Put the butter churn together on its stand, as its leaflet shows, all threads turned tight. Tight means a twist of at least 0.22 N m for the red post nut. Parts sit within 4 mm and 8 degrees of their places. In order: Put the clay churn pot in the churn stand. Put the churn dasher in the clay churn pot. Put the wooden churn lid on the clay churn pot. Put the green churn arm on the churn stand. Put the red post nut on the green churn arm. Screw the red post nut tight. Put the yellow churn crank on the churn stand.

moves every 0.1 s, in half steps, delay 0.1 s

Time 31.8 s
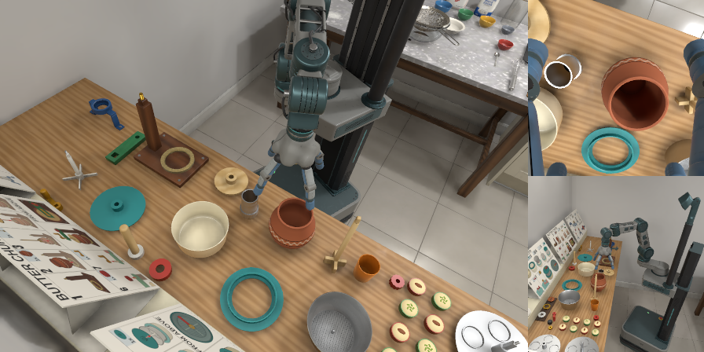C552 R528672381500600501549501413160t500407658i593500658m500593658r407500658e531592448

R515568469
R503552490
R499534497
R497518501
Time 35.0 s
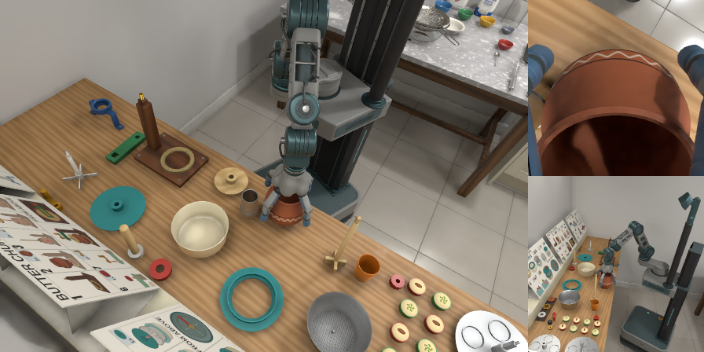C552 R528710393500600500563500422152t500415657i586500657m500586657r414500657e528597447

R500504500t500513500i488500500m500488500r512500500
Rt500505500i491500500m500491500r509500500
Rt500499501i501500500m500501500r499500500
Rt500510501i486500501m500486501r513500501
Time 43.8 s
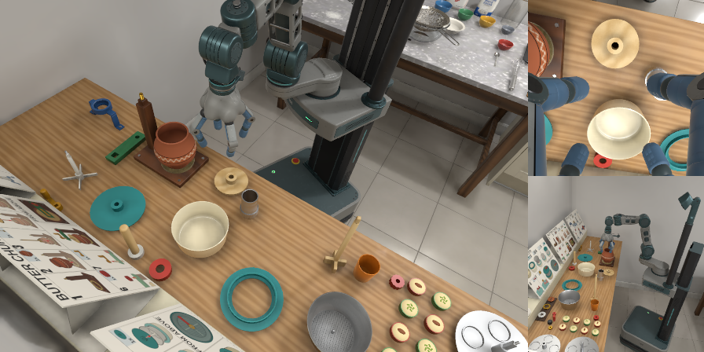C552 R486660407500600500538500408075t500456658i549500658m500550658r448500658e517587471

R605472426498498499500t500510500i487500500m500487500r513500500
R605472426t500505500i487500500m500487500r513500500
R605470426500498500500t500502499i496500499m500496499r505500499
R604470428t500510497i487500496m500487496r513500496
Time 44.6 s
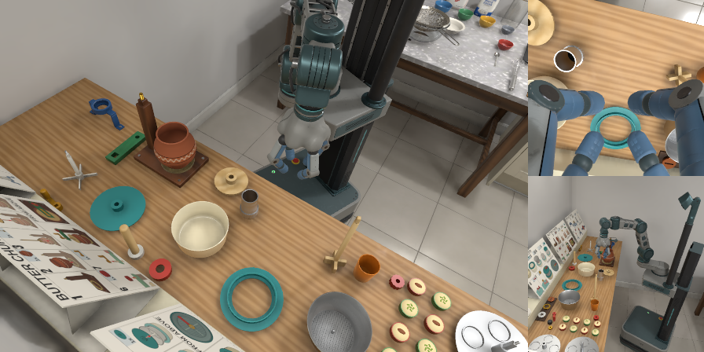C552 R532647376500600500540500408035t500472656i526500655m500527655r472500655e535592445

R607478425500498500500r496500502
R606492425
R595508433m500501500
R576526444
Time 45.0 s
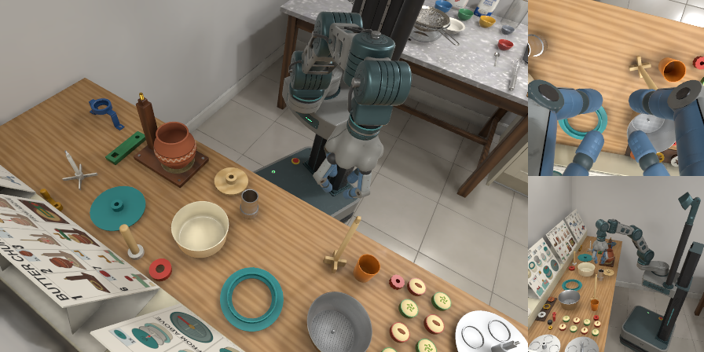C552 R554644361500600501541500409043t500469658i531500658m500531658r469500657e550602427

R549546464
R522554482
R504544495
R500528500
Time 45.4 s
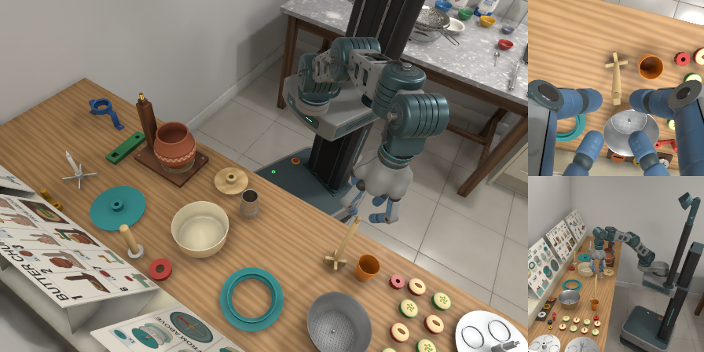C552 R563653354500600501541501409044t500469658i531500658m500532657r469500657e554606423

R500512500
hold
hold
hold
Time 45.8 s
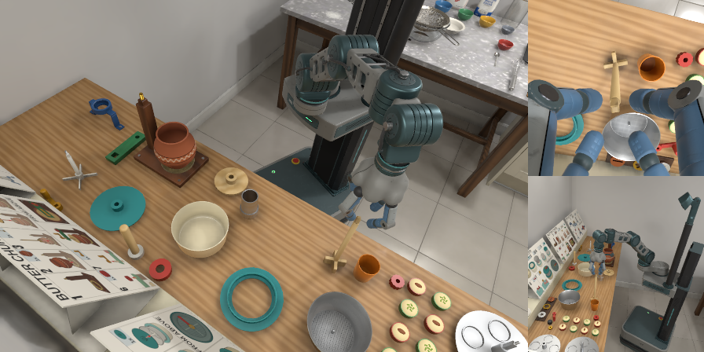C552 R563656354500600500541500409044t500469658i531500658m500532657r469500657e554605424

R500514500
R498530499
R497552501
R497570501t500502500i498500500m500499500r501500500e494492508
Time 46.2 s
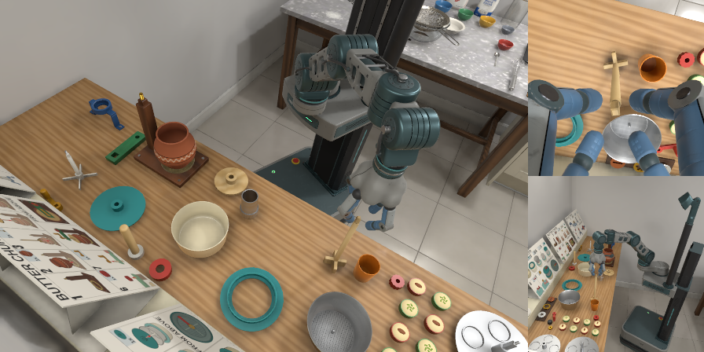C552 R563660354500600500541500409044t500469658i531500658m500532657r469500657e553605425

R497578501t500501500i499500500
R500576500t500505500i496500500m500495500r504500500
R500566500t500502499i497500499m500498499r502500499
R500554500t500506498i491500497m500491497r508500497
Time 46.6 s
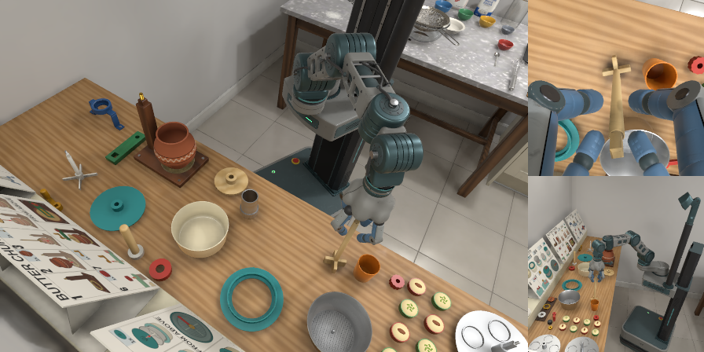C552 R563676354500600500541500409038t500472658i529500658m500529657r471500657e552606425

R500538500t500505500i495500500m500496500r504500500
R500522500t500510501i491500501m500491501r509500501
R500510500t500510501i491500502m500492502r508500502
Rt500510500i490500501m500490501r510500501
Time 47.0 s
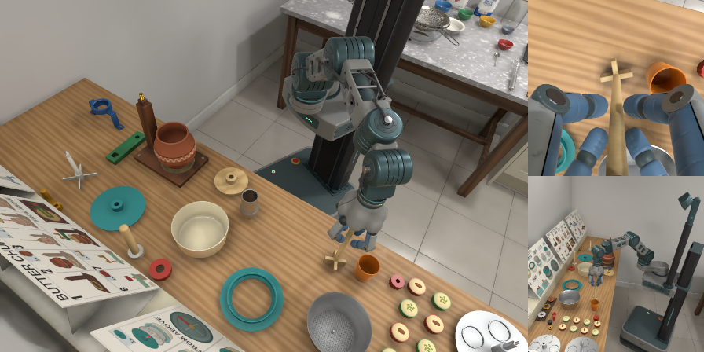C552 R563684354500600500541500409024t500479658i521500657m500522657r478500657e552607424

Ri494500500m500495500r505500500
Ri496500500m500494500r505500500
Rt500504498i493500496m500493497r506500497
Rt500509494i485500491m500485491r514500492
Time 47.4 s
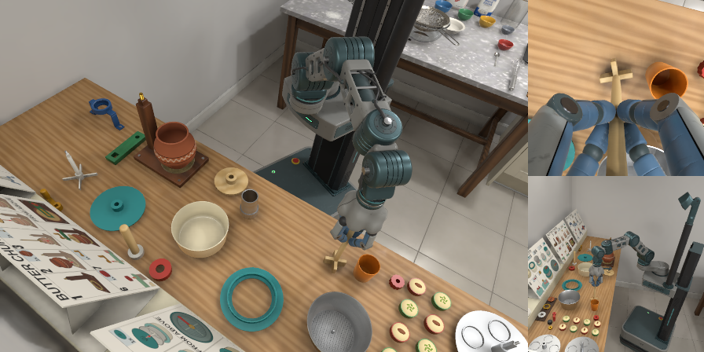C552 R563684354500600500541500409011t500486658i515500658m500516658r484500658e552607424

Rt500512493i481500489m500482489r517500490
Rt500508495i487500492m500487492r512500493
Ri487500493
Rt500509495i485500491m500485491r514500492
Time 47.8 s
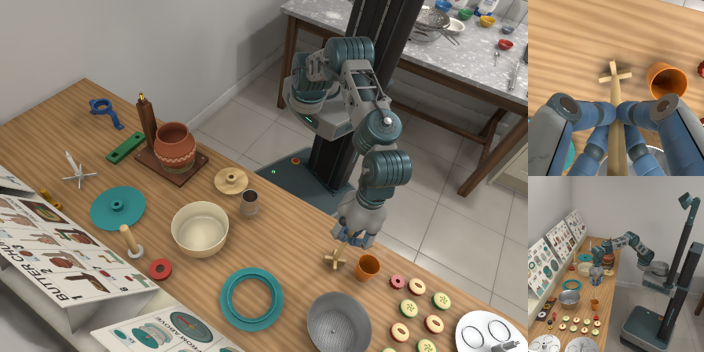C552 R563684354500600500541500409008t500487656i513500657m500515657r486500657e552607424

Rm500484491
hold
R499496502
R499484502
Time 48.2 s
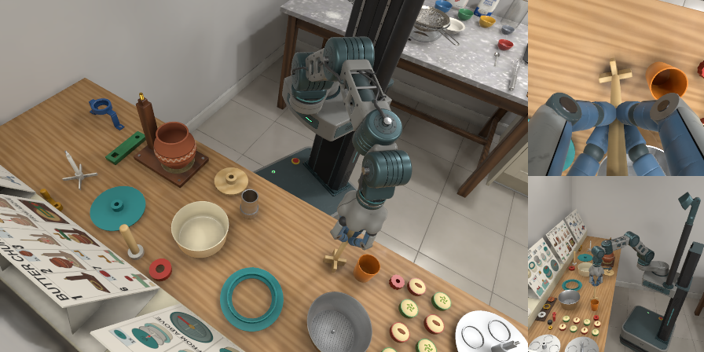C552 R563684354500600500541500409008t500487656i513500657m500515657r486500657e552606424

R500466500
R500438500
R502414501
R502396501t500510495i483500491m500483491r516500491
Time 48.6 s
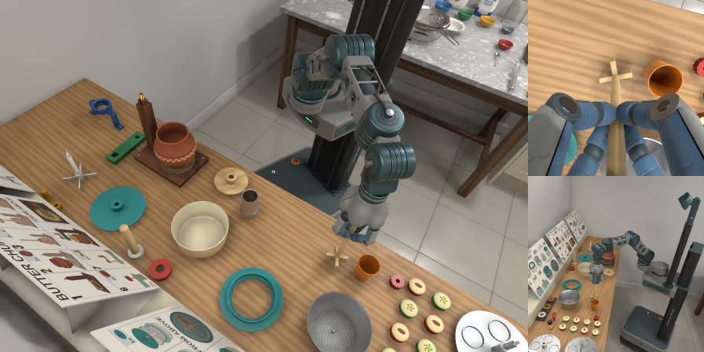C552 R563674354500600500541500409008t500487656i513500657m500515657r486500657e552604425

R498386499t500512493i480500488m500480488r519500489e521490494
R490382506t500514492i478500486m500478486r521500487e528488493
R481380515e520498490
R457396533500502500500t500513493i478500487
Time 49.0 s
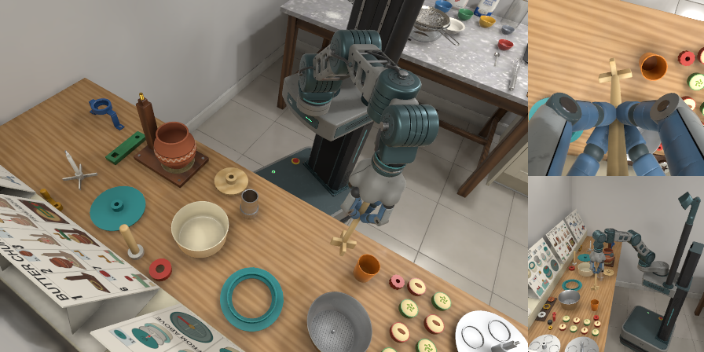C552 R562650355501600500541499409008t500488656i513500657m500515657r486500656e556602424

R427420549502504501500
R405448563502506501500
R399472571502508501500e450450576
R397488575500508500500e454452582
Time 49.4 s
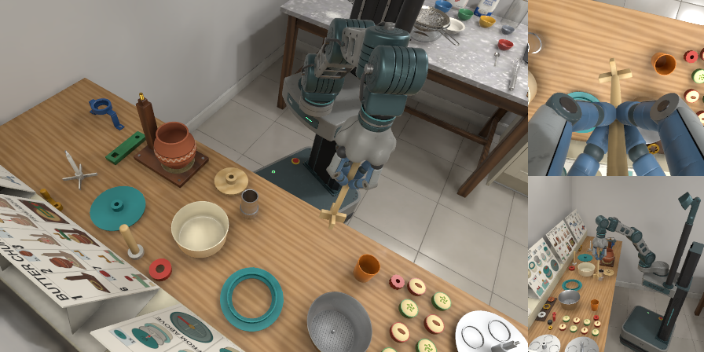C552 R546635365500600500538500408008t500488656i513500657m500515657r486500656e547594435

R397492575500510500500
R395492574502510501500
R394490573502510501500
R395492574502512501500
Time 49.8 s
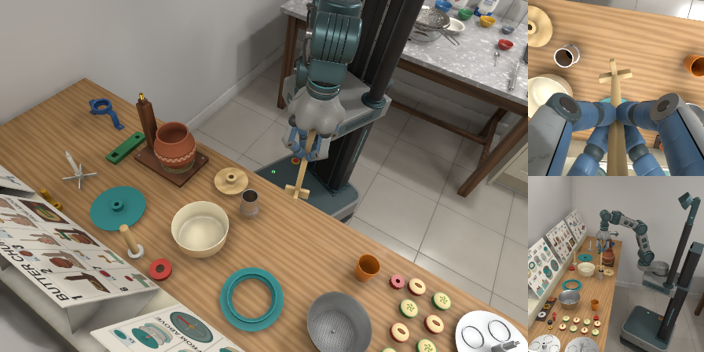C552 R524633381500600500532500405008t500488656i513500657m500515657r486500656e538588450

R395492574502512501500
R395492574500512500500
R395492574500512500500t500512494i480500488m500479488r519500489
R395492574502512501500m500479487r520500488
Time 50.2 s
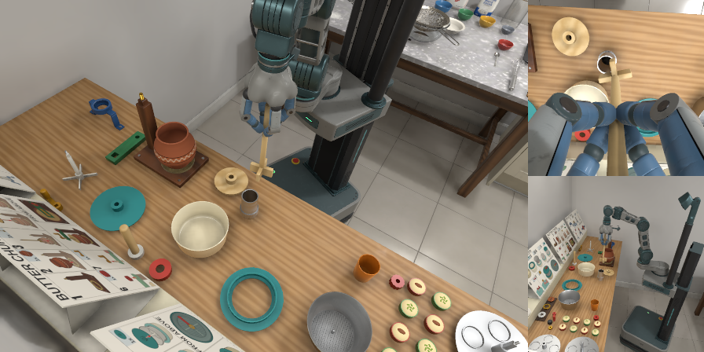C552 R504632395500600499524499403008t500488656i513500657m500515657r486500656e532586459

R395492574502512501500m500479488r519500489
R395492574500512500500t500509496i485500492m500484492r514500493
R395492574500512500500r514500492
R395492574502510501500m500484491
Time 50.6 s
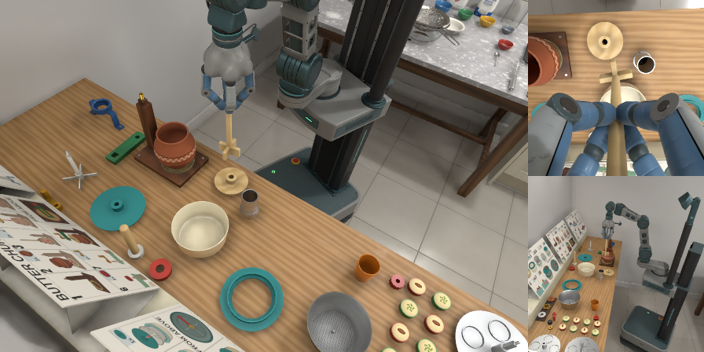C552 R479630412500600499514499401008t500487657i513500657m500515657r486500657e520586467

R396494572502510501500t500509495
R395498574500510500500t500510495i484500491m500483490r516500491
R395504574499510502500t500509495i485500492m500484491r514500492
R402516570501508503500t500510494i482500490m500482489r517500490
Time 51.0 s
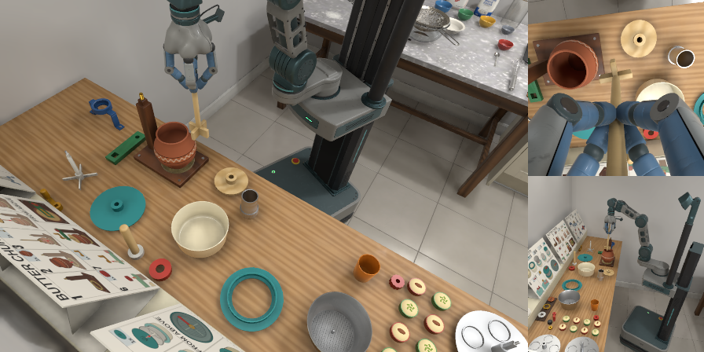C552 R457629428501600500507500400008t500487657i513500657m500515657r486500656e508588471

R410528563502506501500t500512493i480500488m500479488r519500489
R433542547500504500500t500513492i478500486m500477486r521500487
R457552530t500512494i480500488m500479488r519500489
R482546514t500513493i478500487m500477486r521500487
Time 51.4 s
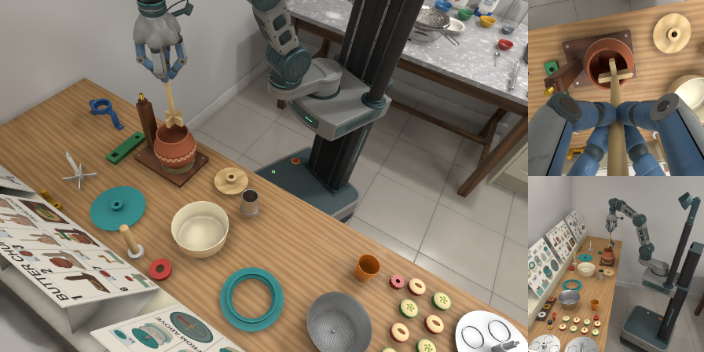C552 R439636440501600500503500400008t500488656i513500657m500515657r486500656e499591475

R496534505
R500518500
Rt500512493i480500488m500479487r519500488
Rt500510495i482500490m500481489r517500491
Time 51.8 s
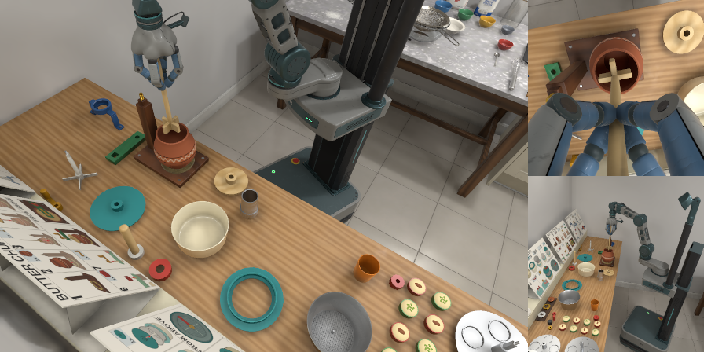C552 R438643441500600500503500400008t500488656i513500657m500515657r486500656e500590476

Rt500509496i485500492m500484491r514500492
R500502500
R501512498
R501526498500502500500
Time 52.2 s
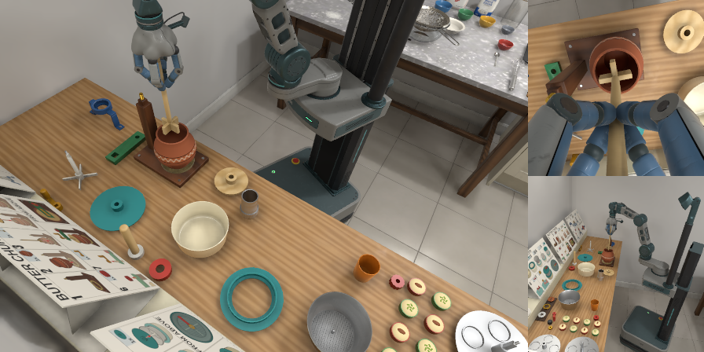C552 R438643441500600500503500400008t500487657i513500657m500515657r486500656e500590476

R502548496
R502570496500504500500t500510495i484500491m500483490r515500492
R499582497t500511494i481500489m500480489r518500490
R499586497t500513493i479500488m500478487r520500489
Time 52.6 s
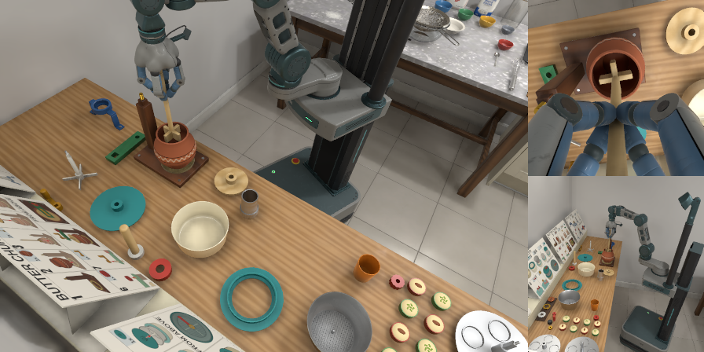C552 R438655440500600500501500400008t500487657i513500657m500515657r486500656e500590476

R500580500t500513492i478500487m500477486r521500488
R502572501
R502560501
R500548500
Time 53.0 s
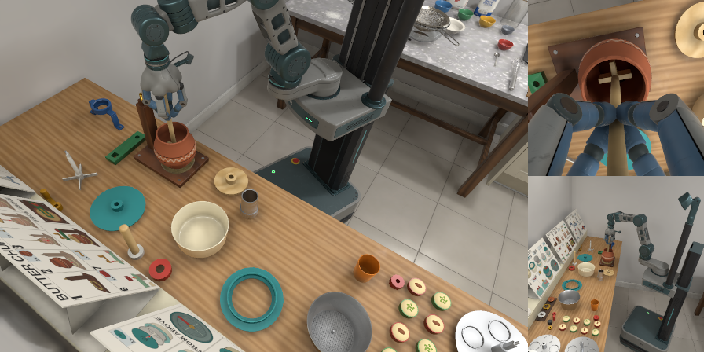C552 R438672440501600500501500400008t500488656i513500657m500515657r486500657e499591475

R500532500
R499522502
R499512502t500512494i480500488m500479487r519500489
Rt500508496i485500492m500484491r514500492
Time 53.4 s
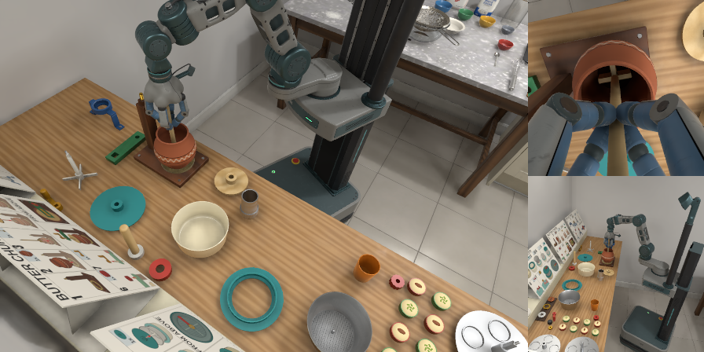C552 R438678440500600500501500400008t500488656i513500657m500515657r486500657e498591474

Rt500510495i483500490m500481489r517500490
Rt500512494i481500489m500479488r519500489
R500500500t500513493i478500487m500477486r521500488
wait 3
Ri479500487m500478486r520500488
Rt500506497i490500495m500489494r510500495
Rt500499500i501500500m500501500r499500500
Rt500498500i502500500m500502500r498500500
Rt500496500i504500500m500504500r496500500
Rt500492500i508500500m500507500r493500500
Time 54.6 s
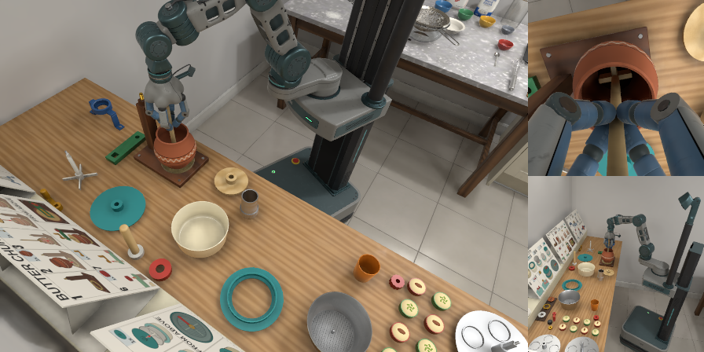C552 R438678440500600500501500400011t500486657i515500657m500517657r484500657e498591474

Rt500492500i508500500m500507500r492500500
Ri506500500m500504500r496500500
Rt500497500r498500500
R500492500t500496501i504500500m500503500r497500501
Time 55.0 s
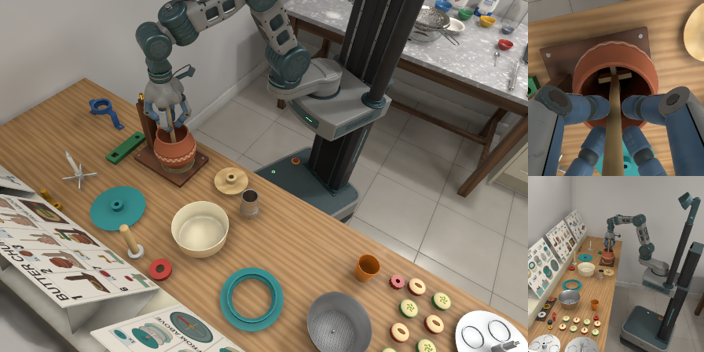C552 R438678440500600500501500400026t500478657i522500657m500523657r477500657e498591474

R500478500i504500500
R500454500
R500428500m500502500r498500500
R500404500t500491500i509500500m500509500r491500500
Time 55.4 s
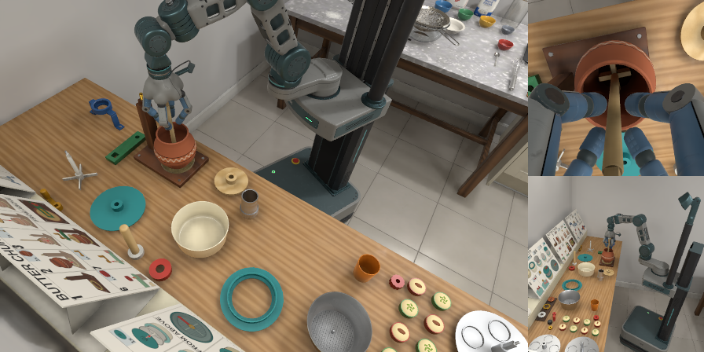C552 R438672440500600500501500400032t500474657i526500657m500526657r475500658e500590475

R500392500
R509398495i507500500
R522414491
R546450482
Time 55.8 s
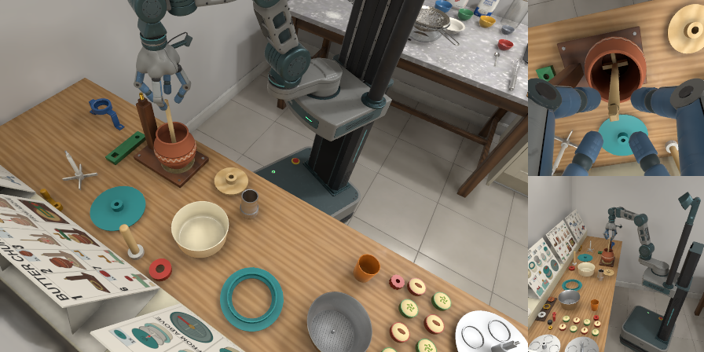C552 R439650440500600500501500400049t500466657i534500657m500534657r467500658e502589476

R569490473
R585528466500502500500
R593552463
R593570465
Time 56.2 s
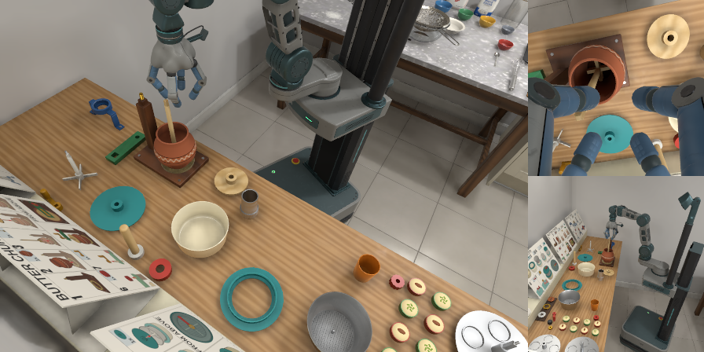C552 R454650434499600500500500400050t500465657i534500657m500534657r466500658e515585477

R589578468501502498500
R582586469
R574594471
R563602475
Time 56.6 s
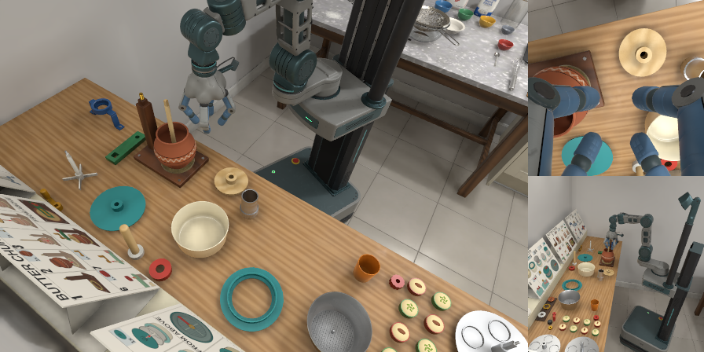C552 R473668427500600500499500400050t500465657i535500657m500534657r466500658e523584475

R554606480
R541608484
R527608491
R513596495
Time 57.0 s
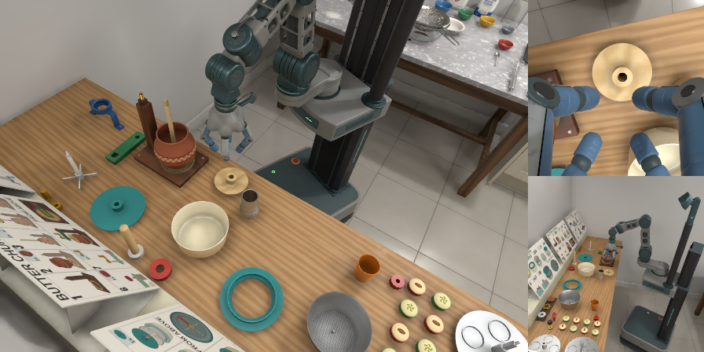C552 R483691423500600501499501400050t500465657i535500657m500534657r466500658e520586467

R505580498
R503558499
R500538500
R499520502
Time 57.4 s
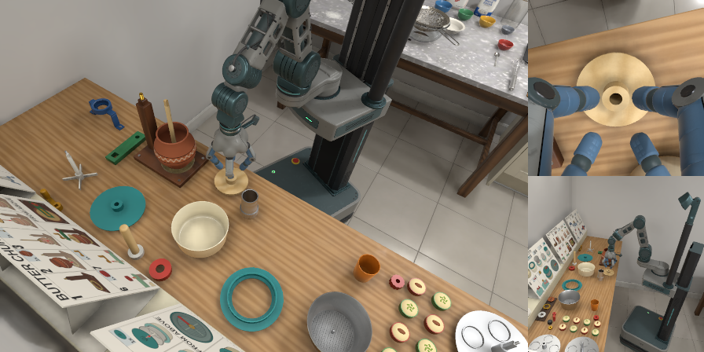C552 R485706422500600501499501400050t500465657i535500657m500534657r466500658e515589460

R499506502499502502500
R500500500
hold
hold
